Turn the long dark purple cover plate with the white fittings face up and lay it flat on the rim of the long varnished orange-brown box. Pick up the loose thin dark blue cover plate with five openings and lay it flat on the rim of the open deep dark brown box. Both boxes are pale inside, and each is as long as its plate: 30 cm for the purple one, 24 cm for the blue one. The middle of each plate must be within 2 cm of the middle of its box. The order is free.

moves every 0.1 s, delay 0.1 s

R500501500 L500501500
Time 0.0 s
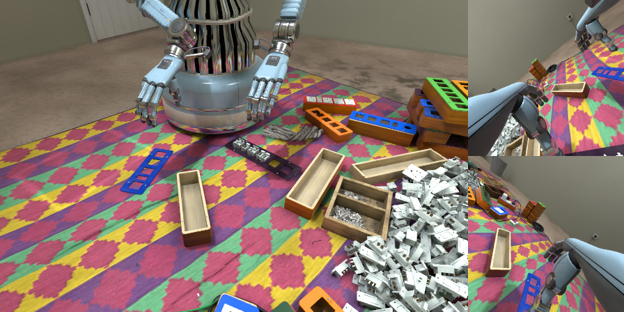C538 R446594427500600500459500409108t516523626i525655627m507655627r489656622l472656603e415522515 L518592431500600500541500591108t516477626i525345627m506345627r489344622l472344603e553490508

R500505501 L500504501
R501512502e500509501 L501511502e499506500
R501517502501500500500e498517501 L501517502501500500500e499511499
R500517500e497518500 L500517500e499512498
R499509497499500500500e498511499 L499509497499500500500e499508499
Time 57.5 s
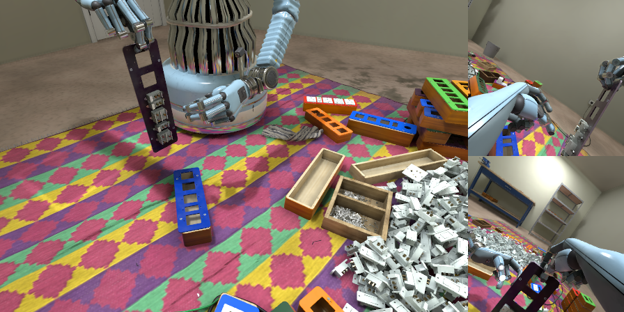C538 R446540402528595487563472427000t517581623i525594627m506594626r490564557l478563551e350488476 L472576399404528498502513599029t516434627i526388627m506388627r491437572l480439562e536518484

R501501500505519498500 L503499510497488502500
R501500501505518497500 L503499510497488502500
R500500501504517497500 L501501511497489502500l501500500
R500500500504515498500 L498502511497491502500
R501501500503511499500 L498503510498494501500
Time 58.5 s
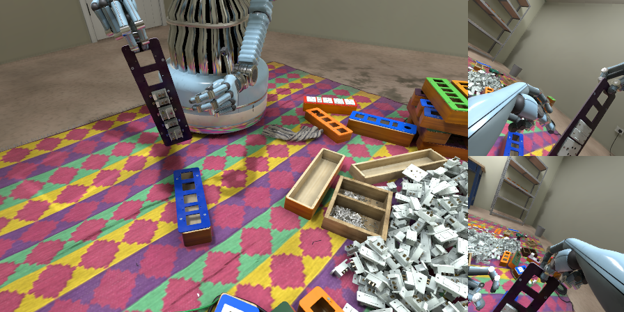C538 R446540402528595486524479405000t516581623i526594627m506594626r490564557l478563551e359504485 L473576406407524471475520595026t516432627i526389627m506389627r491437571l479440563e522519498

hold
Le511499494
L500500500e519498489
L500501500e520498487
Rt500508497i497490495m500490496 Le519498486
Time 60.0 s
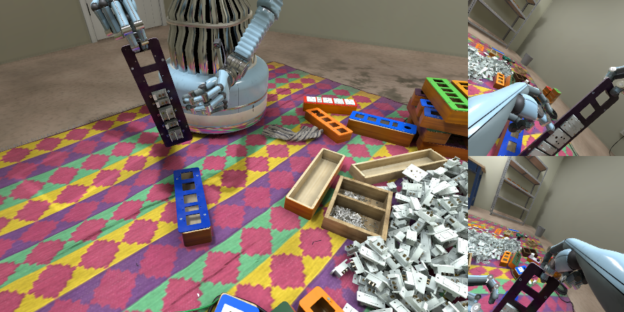C538 R446540402528595486524479405000t516581623i525594626m506594626r490564557l478563551e359504485 L468577410407519470469498595025t516432627i526390628m506390627r491437571l479440563e532517496

L490503499503499501500t500498499m500501500r499500500l501500500
L491503497t500497500i499503499m500503499r499500499l500500499
L494503497t501493499i499506499m500506499r500500496l500500497
L497502498t500502501i501500500m501500500r500500501l501500501
L498501499t500503501i501499501m500499501r500500501
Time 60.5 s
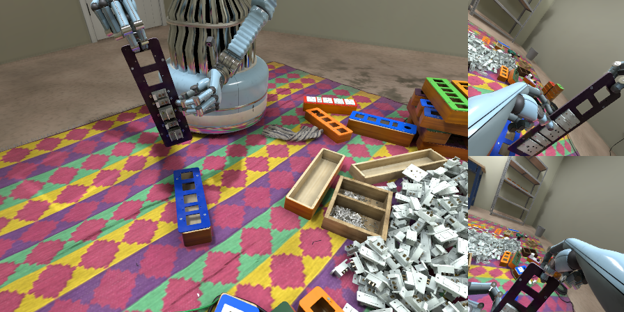C538 R446540402528595486524479405000t516581623i525594626m506594626r490564557l478563551e359504485 L462578410406519470468491594009t517422627i525397627m506397626r491437569l479439560e528518497

Lt499508500i500497500m500497501r500500502l501500502
Lt500502499
Lt500497499i500505500m500505500
Lt500492499i500504500m500505500
Li500504500m500505500
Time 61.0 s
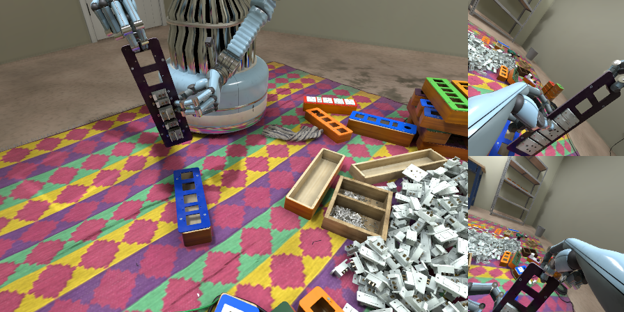C538 R446540402528595486524479405000t516581623i525594626m506594626r490564557l478563551e359504485 L462578410407519470468491594016t516428627i525395627m507395627r491437571l479440563e528518497

Rt500507497i497489494m499490495 Lt500496500i500505500m500505500
Lt500503500
Lt500503500i500505500m500504500
Lt500494498i500505500m500504500
Lt500499499i500496500m500496500
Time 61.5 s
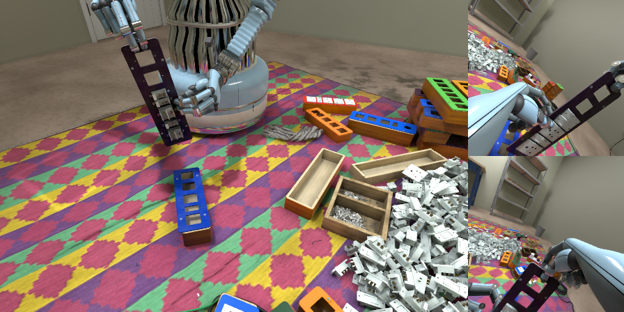C538 R446540402528595486524479405000t516581623i524594626m506594626r490564557l478563551e359504485 L462578410407519470468491594004t516423626i526403627m507403627r491437571l479440563e528518497

Lt501491497i499501499m500501499r500500497l501500497
Lt501486494i498506497m500507496r500501496
Lt502482493i498511497m499511496l501500496
Lr500500496l501500496
Li498509497r499500496
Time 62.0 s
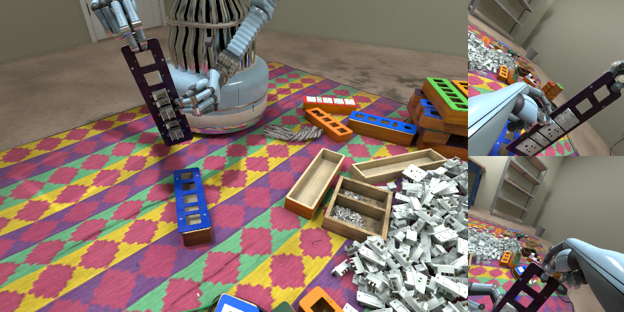C538 R446540402528595486524479405000t516581623i524594626m506594626r490564557l478563551e359504485 L462578410407519470468491594000t516417625i525404627m507403626r491438568l480440559e528518497

Lt502484492i498511496m500511496r499500496l501500497
Lr499500496l500500497
Rt501513496i499491496m500493496 Lt502484493r500500496l500500497
Rt500502502i500497499m500497499 Lr500500496l500500497
Rt500499500i500501500m500501500
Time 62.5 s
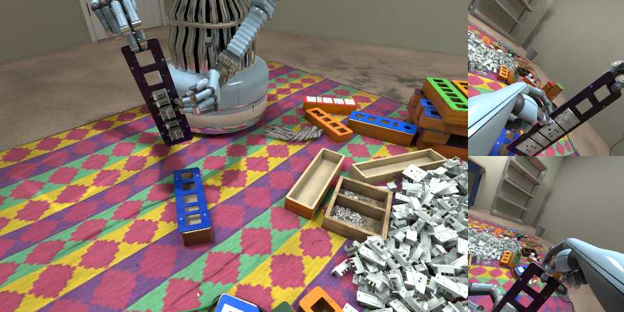C538 R446540402528595486524479405000t516581623i524594626m506594626r490564557l478563551e360504485 L462578410407519470468491594000t516417625i526404627m508403627r491439562l479439554e528518497

Rt500497500i500503500m500503500 Li497510497r499499498l500499498
Rt500496500i500504500m500504500
Rt500497500
Ri499502500 Li497511496r500498499l501499499
hold
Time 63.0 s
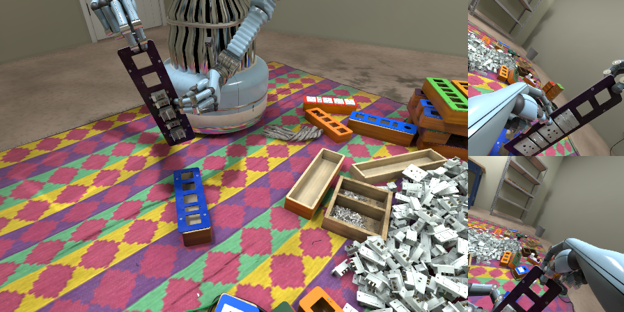C538 R446540402528595486524479405006t516576624i524598627m506598626r490564557l478563551e359504485 L462578410407519470468491594000t516417625i526404627m508403627r490438559l478438552e528518497

Rt500498500i500503500m500503500r501500501l500500501
Ri500503500 Lr499498499
Rt500495501i501507500m500509500r501499506l500498504
Ri501507501m500508501r500499505l502496505
Rt500494502i501506501m501507501r500499509l501499505
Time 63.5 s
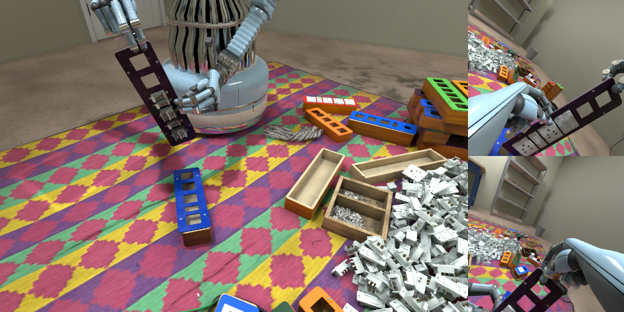C538 R446540402528595486524479405013t516575624i524604627m506605626r491563561l478562553e359504485 L462578410407519470468491594000t516417625i525404627m508403627r490436558l478437551e528518497

Rl501500503
Rt500495500i501502500r500500506l501500502
Rt500498499m500501500r499500503l501500502
R500500500t500496500r499500503l501500502
R499496501t500497501l501500502
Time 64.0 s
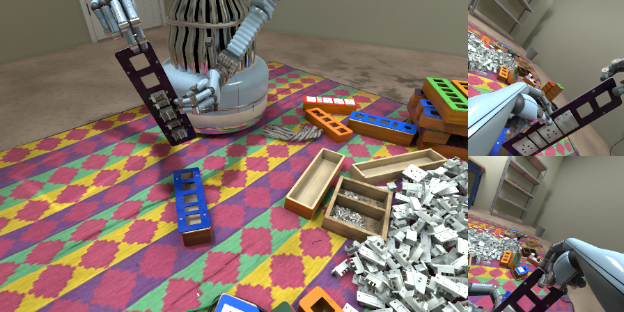C538 R446540402528595486524479405023t516570626i526609627m507609627r491563570l479560559e359504485 L462578410407519470468491594000t516417625i525404627m508403627r490435558l478437551e528518497

R497491502t500500501l501500502
R492485504t500500499l501500502
R486480507t501503498l501500502
R474481512t500500499
R464485517e468465523
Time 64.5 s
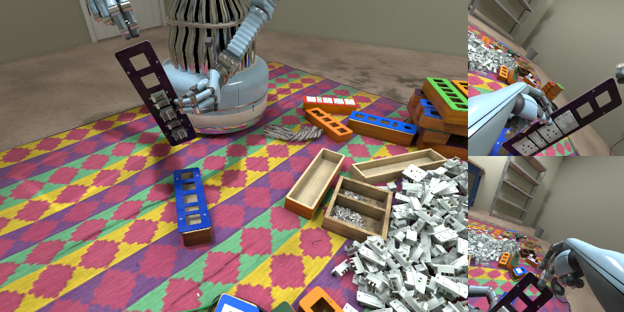C538 R441532404528595486524479405025t516568627i526610627m507610627r490563572l480560562e355500486 L462578410407519470468491594000t516417625i525404627m508403627r490435558l478437551e528518497

R458488520
R458490519
R467493515
R479496510
R490499505
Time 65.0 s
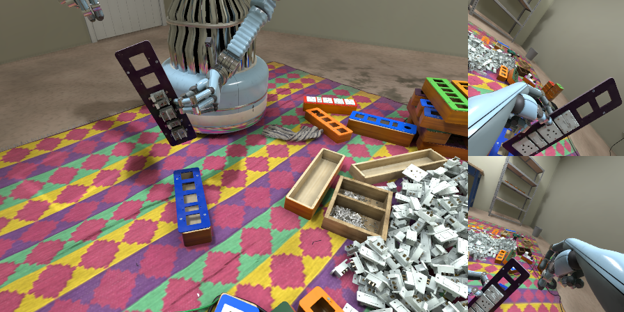C538 R420526413528595486524479405026t516568627i526610627m507610627r490563572l480560562e341480501 L462578410406519470468491594000t516417625i525404627m508403627r490435558l478437551e528518497

hold
hold
hold
L503500498500499502500t503484492
L507499495500497504500
L514498491500493506500
